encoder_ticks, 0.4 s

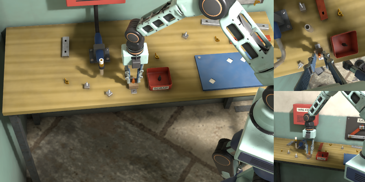R joints 18 51 14 92 -16 41 -116, 565 -73 854, -1 0 -100, -86 -50 1, 28. Torso joints 403. Camera 192 936 2342, 19 -53 -83, -92 -39 4
2249,2623,2206,3090,1861,2509,725,28,403

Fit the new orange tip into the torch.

2247,2631,2204,3090,1858,2499,728,28,403
